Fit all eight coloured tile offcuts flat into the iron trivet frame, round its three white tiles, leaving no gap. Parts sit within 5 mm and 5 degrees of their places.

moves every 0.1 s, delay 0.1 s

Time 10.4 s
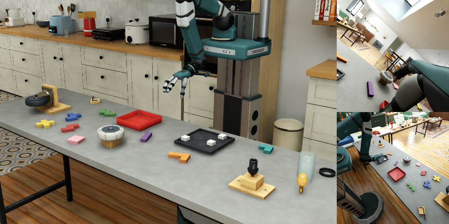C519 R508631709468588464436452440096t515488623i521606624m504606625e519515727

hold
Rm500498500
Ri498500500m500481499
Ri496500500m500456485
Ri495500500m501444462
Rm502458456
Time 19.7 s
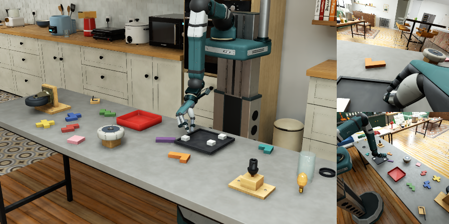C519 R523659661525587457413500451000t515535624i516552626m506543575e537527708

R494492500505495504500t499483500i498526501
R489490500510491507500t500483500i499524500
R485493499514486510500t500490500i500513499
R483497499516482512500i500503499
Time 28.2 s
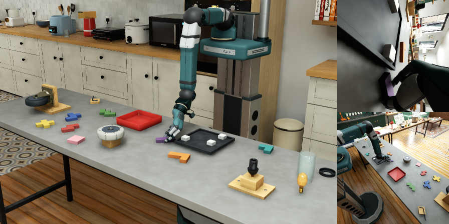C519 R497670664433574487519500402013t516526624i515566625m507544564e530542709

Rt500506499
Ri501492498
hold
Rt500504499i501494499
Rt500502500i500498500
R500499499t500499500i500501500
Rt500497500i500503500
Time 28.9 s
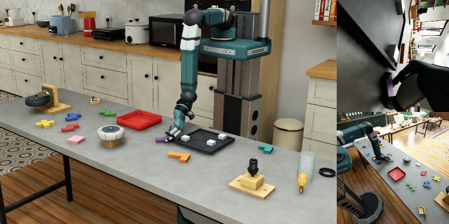C519 R497670664431571485521500402015t516526624i515567626m507545563e530542709

R500498500t500495500i500505500
R500497500t500493500i500507500m500499505
R500496500500500499500t500495500m500498507
R500488500501502496500t500485500i501515500m499499508
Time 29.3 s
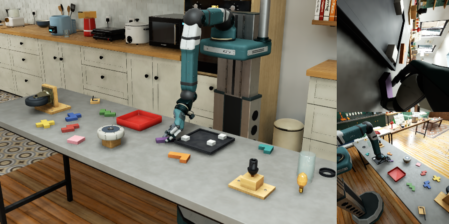C519 R497669664431571485521500402023t516520624i515573626m507544565e530541709

R499480499501505492500t500475500i501525500m499500506
R497483499502511485500t500474500i500529498m500500505
R496490499502517478500t500480498m500500503
R496495498501521475500t500490498i500509498
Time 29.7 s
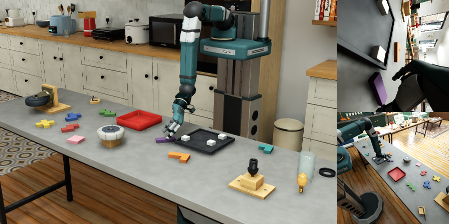C519 R497663664443582494509499400063t515494625i515601625m506544573e530531711

R496497498499524475500
R496498499497526477500
R496499500495527478500
R496499500493527480500
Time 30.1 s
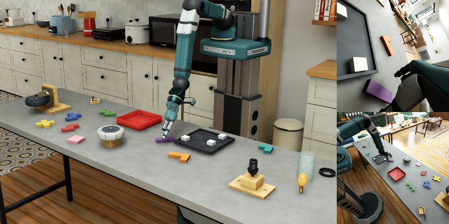C519 R497663664477597506473499404071t515488623i515605624m506544574e528528713

R496499501491528482500
R497499502490528483500
R497500503488528484500
R497500503486528486500
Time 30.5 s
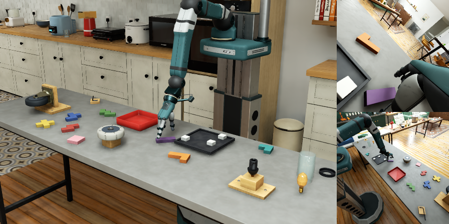C519 R496663664505600496436500423071t515488623i515605624m506544574e526528715

R498501504484527487500
R499502505482526488500
R500502505480525489500
R500502505480521491500
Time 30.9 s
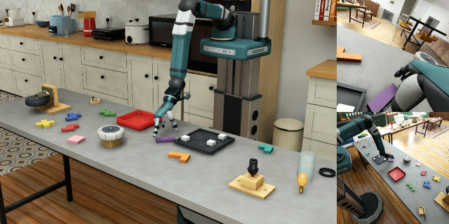C519 R496663664517593467411500454071t515488623i515605624m506544574e524531715

R500502504481517493500
R500503503485512495500
R500503502489508497500
R500502501494504499500
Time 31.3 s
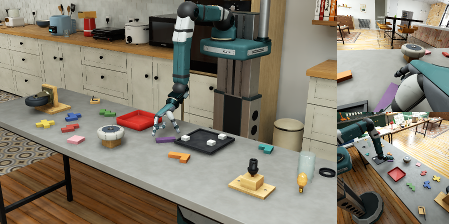C519 R496663665515580442403500476071t515488623i515605624m506544574e523537715

hold
hold
hold
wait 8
R500505500501499500500
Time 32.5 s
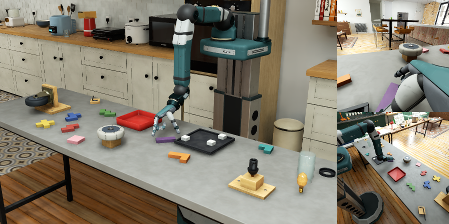C519 R496664665514578439402500478071t515488623i515605624m506544574e523537715

R500510499502499501500
R499513499502499501500
R500512500t500510501i500495501
R500509501500500500500t500517501i500488501
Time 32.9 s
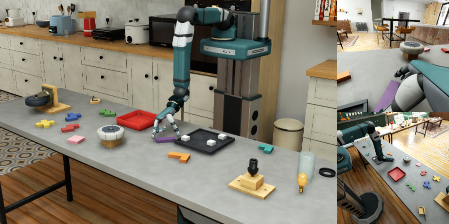C519 R496668665514579441403500476071t515488623i515605624m506544574e522542714

R500506501t500516501i500487501
Rt500507501i500494500
Rt498505501i500497502m500500499
Rt498512501i500490503m500500497
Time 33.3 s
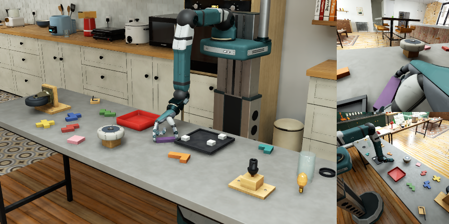C519 R496670665514579441403500476058t517498624i515598625m506544574e522543714

Rt499517501i501484503
Rm500500497
Ri500486502m500500497
Rm500500497
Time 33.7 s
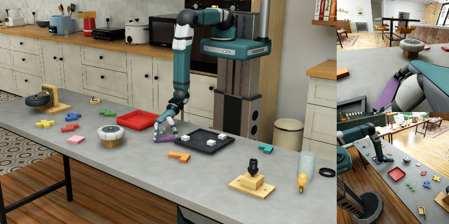C519 R496670665514579440403499477058t516497624i516596626m506544570e522543714

Ri499488502m500500497
hold
R501501499501499500500t500517502i500490502m500500497
R501501498506496501500t499513501i499493501m500500497
R501501497511492502500t499511501i499495501m500500497
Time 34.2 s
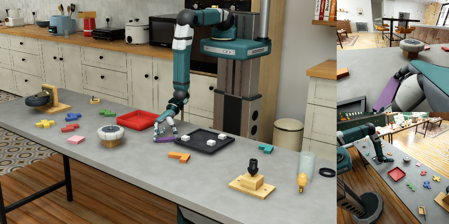C519 R496670665514580442403499476058t516497624i516597626m506544566e522542714

R501500497513489504500t499509501i500497501m500501498
R501500497514488504500t499508501i500497501
R501500497512489504500i500497501
R501500497509491503500t498506501i500497501m500500501
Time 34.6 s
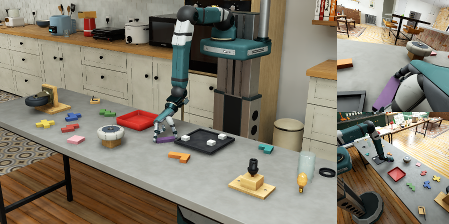C519 R496670665517590460408500461059t516498624i515599626m506545564e523537714

R501500498505494502500t498505501i500497501m500500502
Rt498504501
Rm500499502
Ri500497501
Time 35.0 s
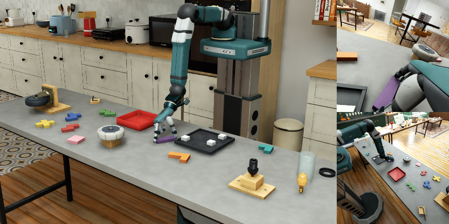C519 R496670664517593467411500455059t516498625i515600626m506544566e523537714

Rt499506500i501495501m500499502
Rt499512501i501488503m500500501
R501499500t499518501i501481503m500501499
R504488499500499500500t499519501i500481503m500501498
R511476497500498500500i500481503m500500497
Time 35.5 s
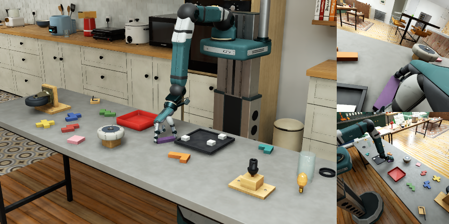C519 R497668664517593467411500454057t514499625i516598626m506544566e524535714

R527469494500495500500t501519501m500500497
R543470491500492500500
R555478489500489500500t502519501m500501499
R562486488500488500500
